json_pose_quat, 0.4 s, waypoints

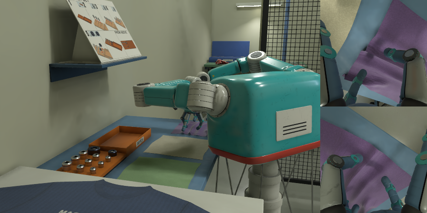R 536 -102 35, 1 0 -100, -89 -45 0, 51, tips 0 -34 122, 96 0 108, 0 30 122, -93 0 112. L 418 49 36, 0 -1 -100, 89 45 -1, 47, tips 0 33 122, 93 0 111, 0 -28 121, -94 0 111. Base. Camera -841 983 488, 84 -50 -22, -51 -86 -1
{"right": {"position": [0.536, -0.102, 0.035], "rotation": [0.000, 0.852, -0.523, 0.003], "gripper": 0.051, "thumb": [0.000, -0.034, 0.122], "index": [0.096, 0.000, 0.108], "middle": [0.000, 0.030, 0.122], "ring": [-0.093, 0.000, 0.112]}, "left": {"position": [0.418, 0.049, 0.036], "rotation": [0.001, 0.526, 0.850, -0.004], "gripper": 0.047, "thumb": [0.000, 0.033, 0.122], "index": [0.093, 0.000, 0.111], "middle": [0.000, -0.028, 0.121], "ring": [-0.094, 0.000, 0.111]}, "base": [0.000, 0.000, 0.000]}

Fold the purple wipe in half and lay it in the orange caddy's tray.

{"right": {"position": [0.534, -0.101, 0.035], "rotation": [0.000, 0.841, -0.541, 0.002], "gripper": 0.054, "thumb": [0.000, -0.034, 0.123], "index": [0.096, 0.000, 0.110], "middle": [0.000, 0.034, 0.123], "ring": [-0.095, 0.000, 0.109]}, "left": {"position": [0.416, 0.048, 0.035], "rotation": [0.000, 0.540, 0.842, -0.005], "gripper": 0.055, "thumb": [0.000, 0.035, 0.123], "index": [0.096, 0.000, 0.109], "middle": [0.000, -0.035, 0.123], "ring": [-0.096, 0.000, 0.109]}}
